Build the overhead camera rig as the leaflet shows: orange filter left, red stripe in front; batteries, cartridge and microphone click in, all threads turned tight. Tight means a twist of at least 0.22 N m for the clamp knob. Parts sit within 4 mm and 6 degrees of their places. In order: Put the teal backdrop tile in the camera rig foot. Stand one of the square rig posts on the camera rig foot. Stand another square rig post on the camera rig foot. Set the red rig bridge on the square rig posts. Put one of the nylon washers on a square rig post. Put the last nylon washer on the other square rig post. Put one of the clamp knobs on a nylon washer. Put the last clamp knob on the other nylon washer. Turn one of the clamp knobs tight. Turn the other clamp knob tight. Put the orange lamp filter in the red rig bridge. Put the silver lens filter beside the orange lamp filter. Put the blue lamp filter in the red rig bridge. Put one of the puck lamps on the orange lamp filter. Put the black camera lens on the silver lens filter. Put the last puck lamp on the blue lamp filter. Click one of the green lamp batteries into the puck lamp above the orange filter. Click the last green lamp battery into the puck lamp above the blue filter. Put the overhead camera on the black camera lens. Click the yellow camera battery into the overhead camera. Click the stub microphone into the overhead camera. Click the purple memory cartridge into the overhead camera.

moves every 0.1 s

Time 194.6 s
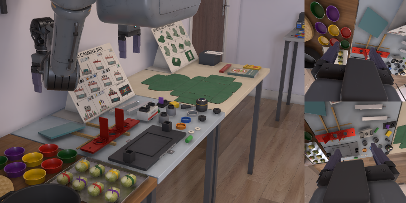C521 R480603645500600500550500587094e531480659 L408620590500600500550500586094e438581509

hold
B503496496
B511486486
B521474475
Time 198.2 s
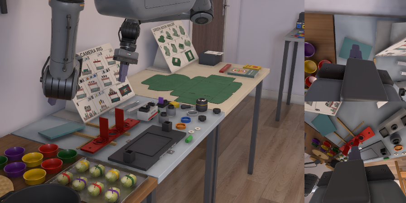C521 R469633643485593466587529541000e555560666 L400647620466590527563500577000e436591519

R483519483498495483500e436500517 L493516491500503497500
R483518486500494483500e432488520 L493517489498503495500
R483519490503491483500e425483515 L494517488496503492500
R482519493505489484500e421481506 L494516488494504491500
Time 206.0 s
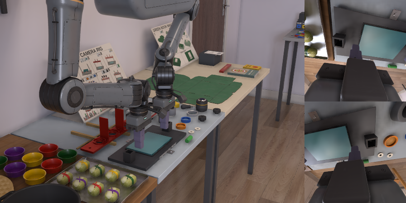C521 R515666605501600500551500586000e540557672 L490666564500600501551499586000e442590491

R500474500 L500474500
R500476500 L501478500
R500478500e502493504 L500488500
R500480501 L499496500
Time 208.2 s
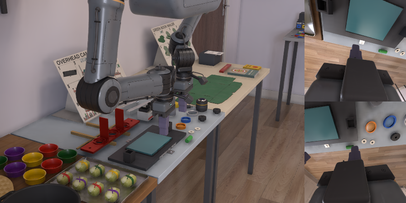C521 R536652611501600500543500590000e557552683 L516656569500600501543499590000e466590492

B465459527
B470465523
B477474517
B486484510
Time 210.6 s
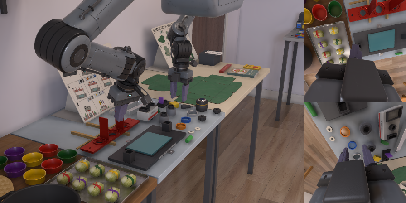C521 R532651643497600502418496557044e564537699 L473635553477593527578502562000e452551460

R482499524502464499500 L449477475505512503500
R481499523502464499500 L448476476505512503500
R482500523502464500500 L450475475505512502500
R483501522503464500500 L451475474505512502500
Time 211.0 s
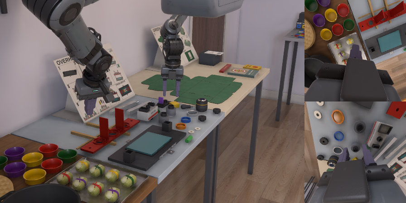C521 R523650655496600503400496498044e561533700 L448622540480590540590501544000e452525446

R482501522503464500500e496495501 L452474474505512502500
R480501521503465500500 L452473474505512502500
R481502521503465501500 L453472475505512501500
R481503519503464501500e497497501 L454472475504512501500
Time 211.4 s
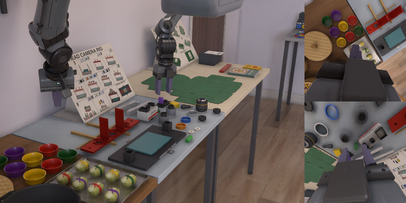C521 R514651664494600505416497446044e559530701 L426610529486586549596501527000e459506440

R482504519504464502500 L456470475504512501500
R482505517503464503500 L459470476504512500500
R481506516503464503500e498499500 L468475480504510500500
R481507516503464503500e502504499 L477481487503507500500
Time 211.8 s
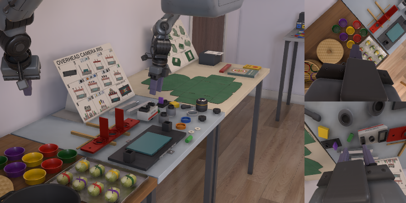C521 R507653671488599505451498413044e557530701 L411599520493583555599500512000e462500438

R483508514502464504500 L489490493
R482509513501464505500
R482511512501464505500e497506498
R482512510500464505500e495508497
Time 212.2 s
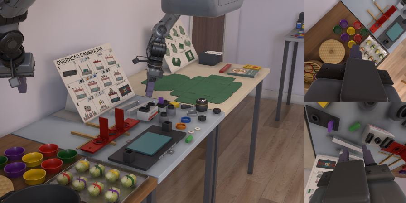C521 R499658677481598498504499400044e557532700 L408596519495583556600500510000e462500438

R483514507499464505500e489508496 L500500500
R482514507499464505500e487510495
R484516505498465505500
R486517503497467505500
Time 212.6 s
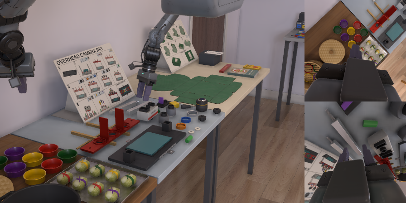C521 R491665680478596482560499420044e551536698 L408597519494583556600500510000e462500438

R488514502498473504500
R491509501499480503500
R497505501499489501500
hold
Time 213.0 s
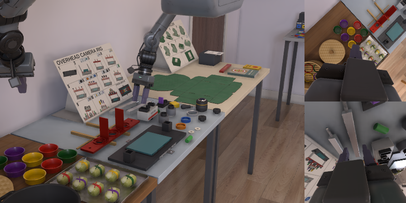C521 R488669681480595475579500438044e543539695 L408596519494583556600500510000e462500438

hold
R500500500
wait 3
R499500501
hold
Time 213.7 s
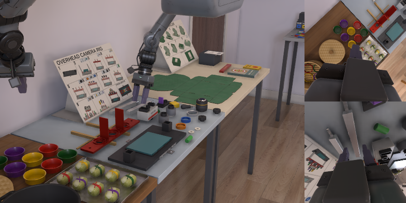C521 R488669681480595475578500438044e543539695 L408596519494583556600500510000e462500438

hold
hold
R501508500
R502517500
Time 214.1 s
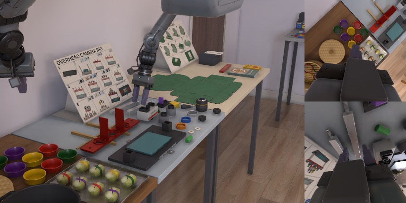C521 R488670681480595475578500438044e542540695 L408596519494583556600500510000e462500438

R502519499
R501516500
R500509501
R500503500
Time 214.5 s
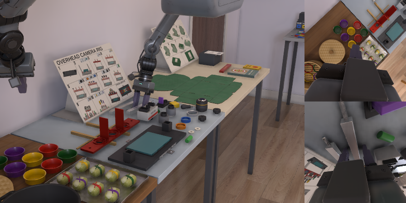C521 R488677681480595475578500438044e540545692 L408596519494583556600500510000e462500438

hold
R500500500501501500465
hold
R500500500500500500500
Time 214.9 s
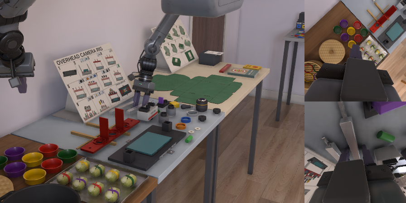C521 R488677681480595476578500437034e540545692 L408596519494583556600500510000e462500438

hold
hold
hold
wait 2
R499487499501502499500
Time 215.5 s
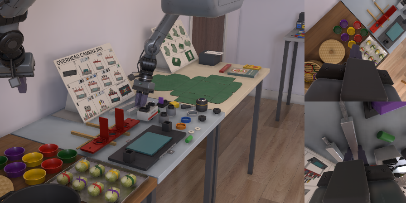C521 R488677681480595476578500437019e540545692 L408596519494583556600500510000e462500438

R498474496502506497500
R496468493505515492500
R497466487507524487500
R497466481507529484500
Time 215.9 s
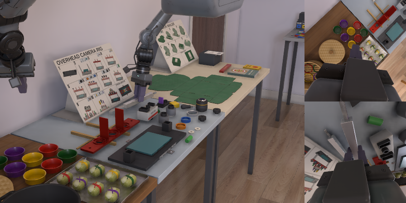C521 R487664678487598486562497422019e542536696 L408597519494583556600500510000e462500438

R498466477507531482500
R499468472505532481500
R500469467503533482500
R502472462501533482500
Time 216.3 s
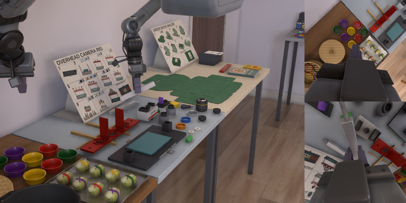C521 R487650666510599494516492402019e532534693 L408596519494583556600500510000e462500438

R503474457499533482500e472502485
R503477453496534482500e476504485
R502479450495534483500e480501487
R502482446493533483500e484501489
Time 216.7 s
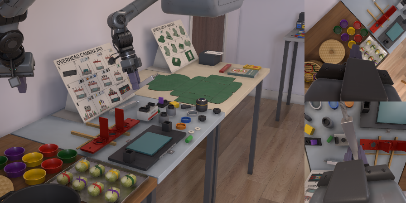C521 R487639646529593479463491407019e522534688 L408596519494583556600500510000e462500438

R502484443491533484500e492504493
R502487440490533486500e503513497
R501490438488533487500e513522499
R500494437486534488500e524533499
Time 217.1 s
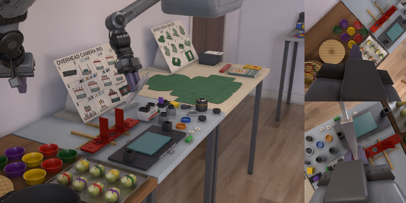C521 R488634620530581450422492438019e522540685 L408597519494583556600500510000e462500438

R498496435485534490500e531538497
R498499434484533492500
R497502433483533493500
R495506433482534495500
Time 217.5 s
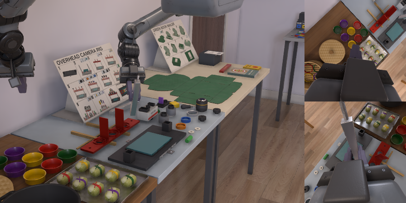C521 R486633591508563423401495486019e536557682 L408596519494583556600500510000e462500438

R494509434481534498500
R494511436481532501500
R493513440482531503500
R494512452486526503500
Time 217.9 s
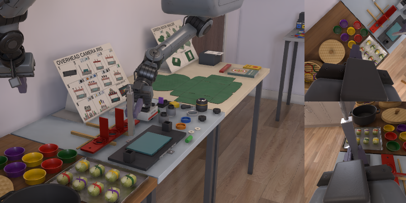C521 R482638563468540414406498534019e556577668 L408596519494583556600500510000e462500438

R497510466490518502500
R497506484495510502500
R499502495
R500500500
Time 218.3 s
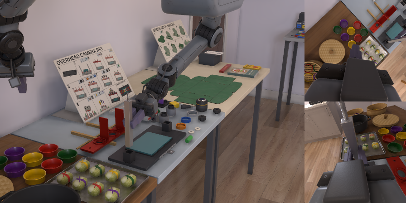C521 R481641554452531418413500550019e563583658 L408596519494583556600500510000e462500438

hold
hold
hold
R500506500499500500500e497501499
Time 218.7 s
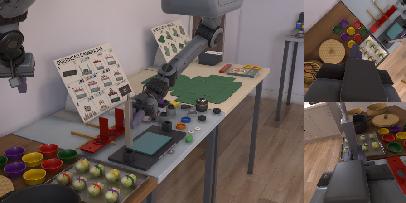C521 R481641554453531418413500550019e563583658 L408597519494583556600500510000e462500438

R500512500499501500500e496502496
R499512500e498503495
R500509500
R500507500
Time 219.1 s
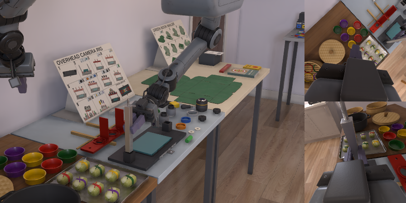C521 R481646554452531418414500551019e561584656 L408596519494583556600500510000e462500438

R500506500
R500505500
R500504500
R500503500
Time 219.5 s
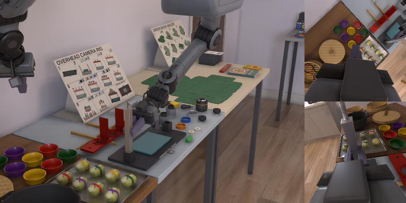C521 R481648554452531418414500551019e561585655 L408596519494583556600500510000e462500438

hold
hold
hold
R500504500
R500508500
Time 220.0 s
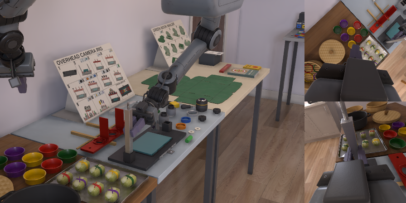C521 R481649554452531418414500551019e561585655 L408596519494583556600500510000e462500438

R500510499
R500510499
R500510500
R500510500
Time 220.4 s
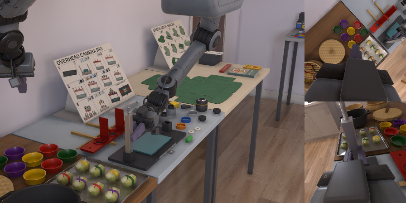C521 R481654554452531418414500551019e560586652 L408596519494583556600500510000e462500438

hold
R500501500
hold
hold
R500500500
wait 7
R500500500500500500517
hold
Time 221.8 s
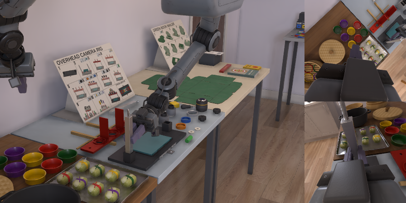C521 R481655554452531418414500551019e559586652 L408596519494583556600500510000e462500438

hold
hold
hold
hold
R501499502
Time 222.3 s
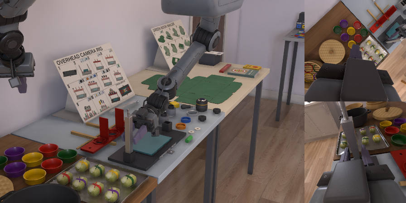C521 R481655554452531418414500551036e559586652 L408596519494583556600500510000e462500438

R505497510
R510495518
R512494521
R511493521500498500508
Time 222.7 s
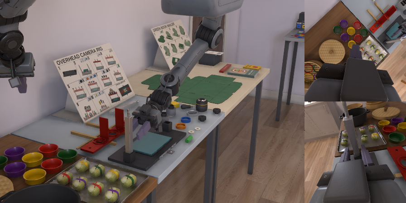C521 R484653559452531418414500551036e563584657 L408596519494583556600500510000e462500438

R506493521503492499500
R500494525507485498500
R498494534511477497500
R499493544514471497500
